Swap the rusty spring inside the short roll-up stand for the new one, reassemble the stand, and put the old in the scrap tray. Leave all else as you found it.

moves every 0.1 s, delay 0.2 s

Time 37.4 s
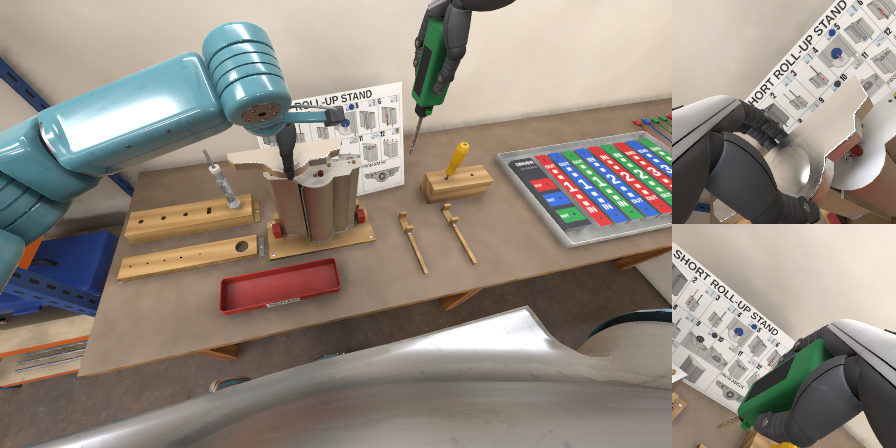C557 R538548349500600500480500598036t515520624i523571626m506571625e601484282 L476580337500600500520500402065t515491625i523411625m506411625e414546286

L448499485500501501500e456499467
L448500486e460500464
Rt504531491 L449501487e463499462
L450506490e466500460
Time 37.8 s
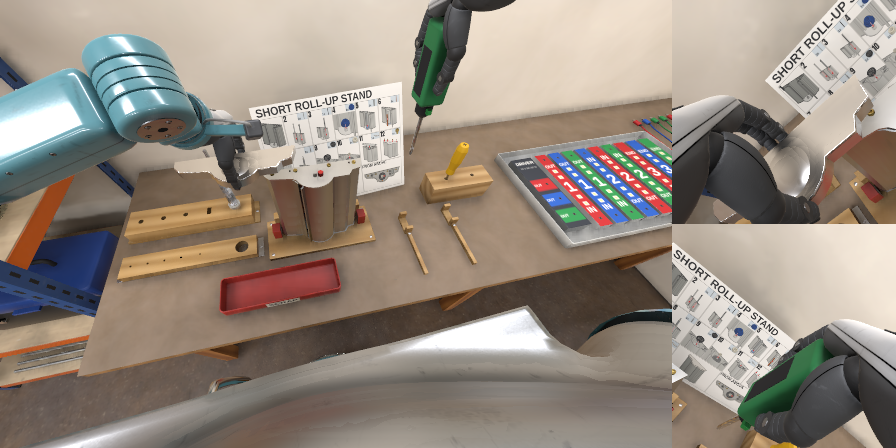C557 R538548349500600500480500598036t515520624i523571626m506571625e601484282 L453580331500600501520501402064t515491625i523411625m506411625e394546274

L451513493
L453520497
L454527499
L455529501
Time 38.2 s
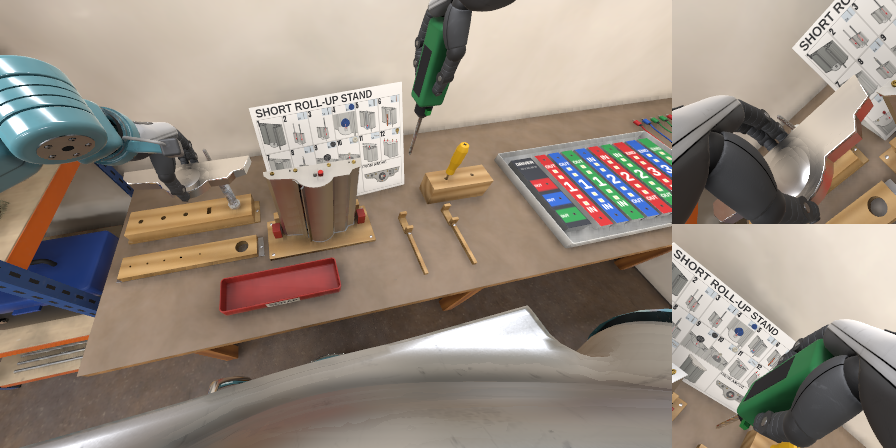C557 R538548349500600500480500598036t516520624i523571626m506571625e601484282 L431582326500600501519501402064t515491625i523411625m506411625e379547257

L455529501
L456529502
L457530504
L461530511
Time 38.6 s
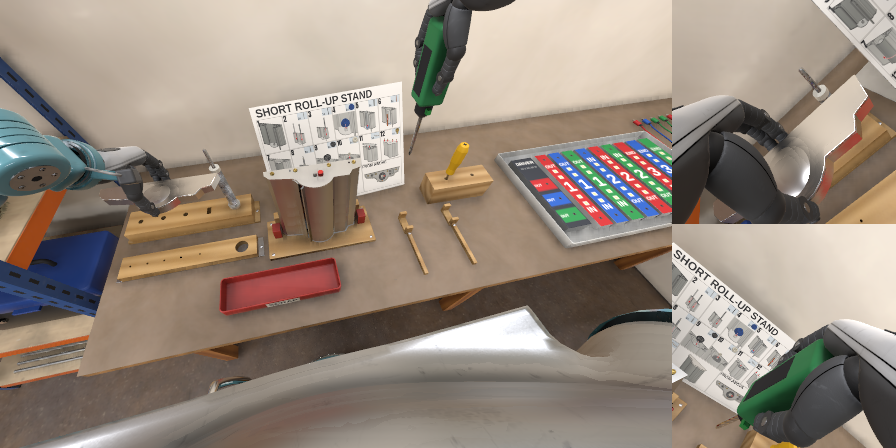C557 R538548349500600500480500598036t516520624i523571626m506571625e601484282 L412594327500600500519500402064t515491625i523411625m506411625e373550243

L467531519
L474532528e508509517
L478533533
L483534533
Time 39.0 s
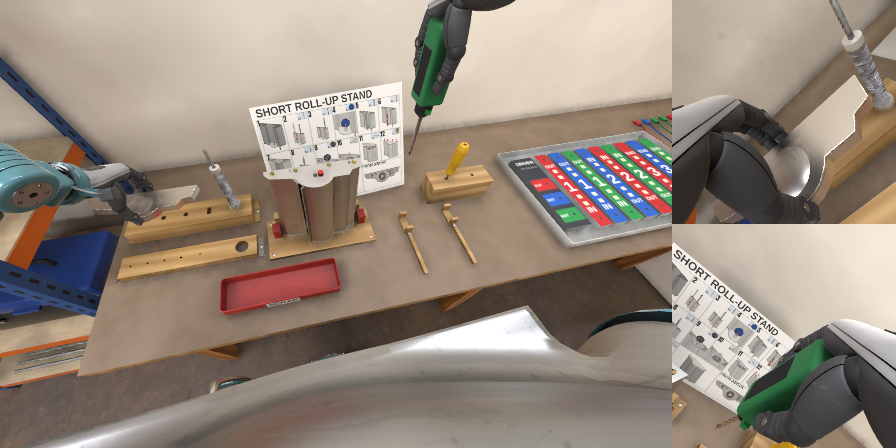C557 R538548349500600500480500598036t516520624i523571626m506571625e601484283 L395608331500600500519500402064t515491625i523411625m506412625e373553239

L487538529
L491539521
Rt502531491 L496537514
L499531507
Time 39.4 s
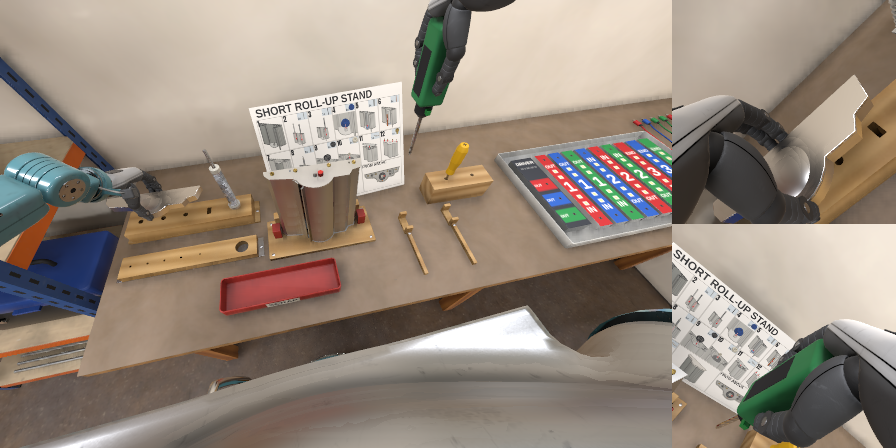C557 R538548349500600500480500598036t516520624i523571626m506571625e601484282 L386623344500600500519500402064t515491625i523411625m506412625e379559250

L500524503
L500516502
L500510501
L501504500
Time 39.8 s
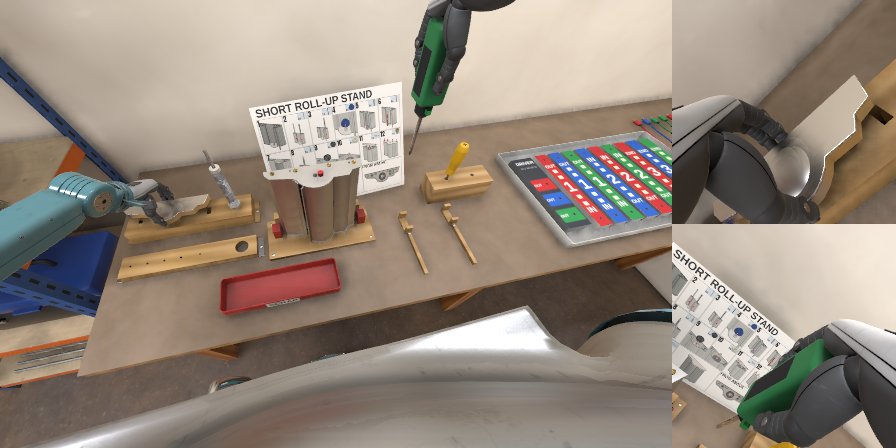C557 R538548349500600500480500598036t516520624i523571626m506571625e601484282 L385637348500600500519500402064t515491625i523411625m506412625e385565256

hold
hold
hold
Lt501472496i500514500m500514498
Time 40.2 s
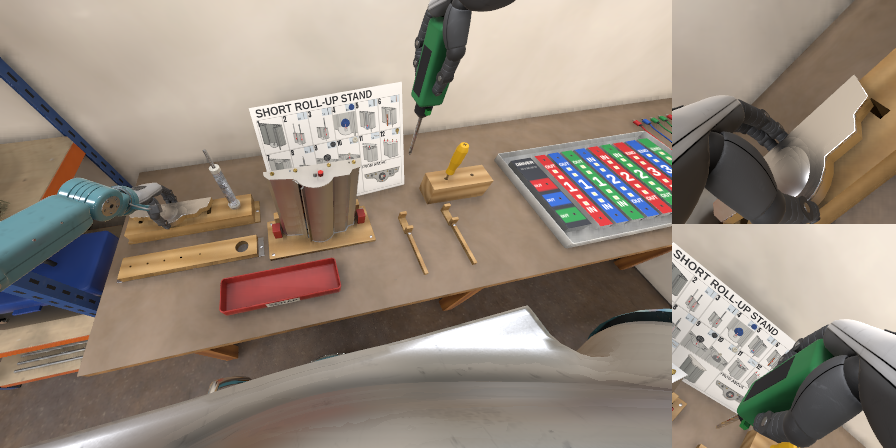C557 R538548349500600500480500598036t516520624i523571626m506571625e601484283 L385639348500600500519501402064t515491625i523411625m506412625e386567256

Lt499500500i500501500m500501500
Lt500501500i500499500m500499500
Lt500501500i500498500m500498500
Lt501500500i500498500m500498500
Lt501501500i500497500m500498500
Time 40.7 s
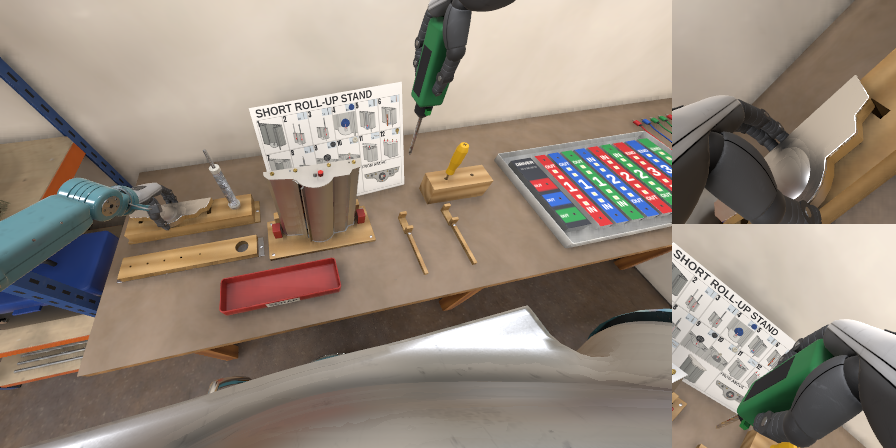C557 R538548349500600500480500598036t516520624i523571626m506571625e601484283 L385639348500600500519501402069t514494624i523410625m506410625e386567256

Rt501530491i499483495m499484493 Lt501508499i500492500m500492500
L500500500t500513499i500490500m500487500
Lt500510500m500490500
Lt500504500i500496500m500496500
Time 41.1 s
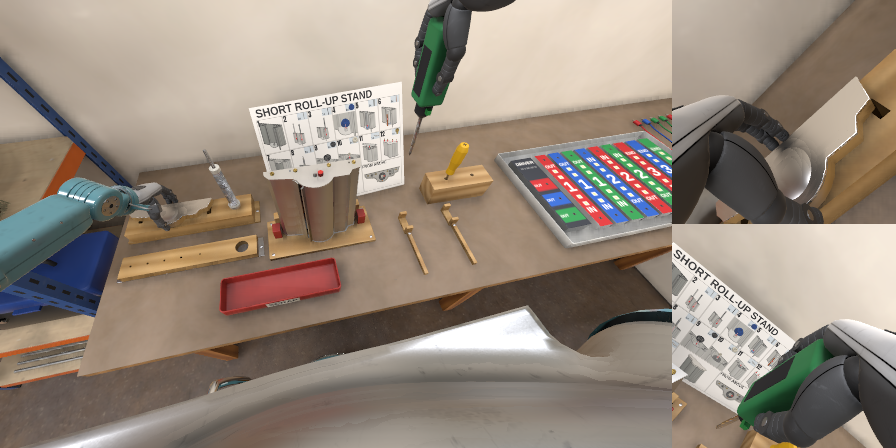C557 R538548349500600500480500598036t515520624i524571626m506571625e601484283 L385639349500600500519501402080t515499624i523403626m506404625e386567256

L500497500i501500500m500502500
L500492500i500502500m500504500
L500485500t500499500i500503500m500504500
L500479500i500499499
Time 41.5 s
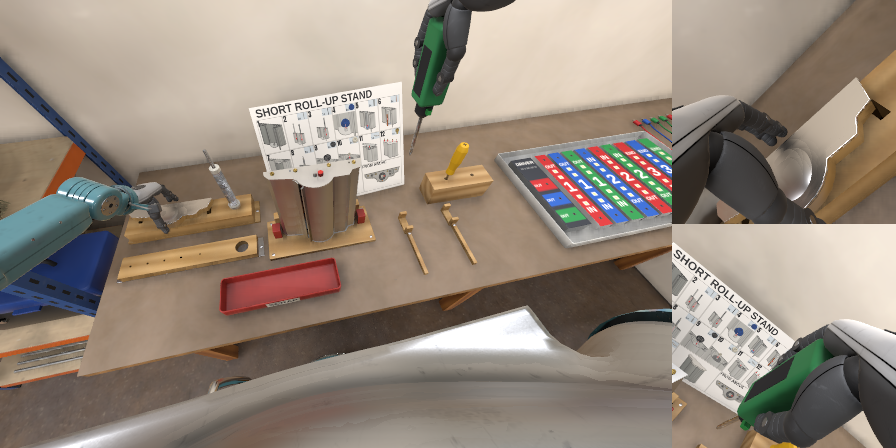C557 R538548349500600500480500598036t515520624i524571625m506571625e601484283 L385638349500600500519501402091t515505624i524400626m506398625e386566256

L500478499i501497498e492487497
L500482499i501495498
L500489500
L500495500
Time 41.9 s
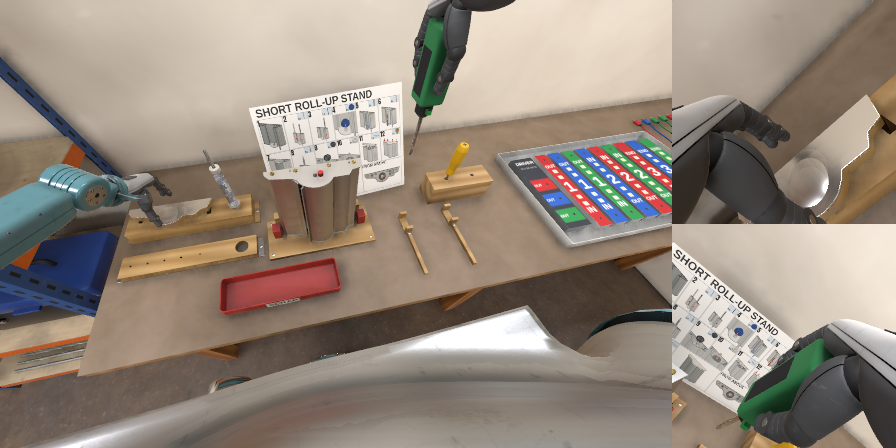C557 R538548349500600500480500598036t515520624i524571625m506571625e601484283 L385630349499600501519501402087t515505624i524405627m506401625e383563255

L500499500i500496498
Li500496498
Li500496498
Li500495498m500501500
Lt500502500i498494498m499514498
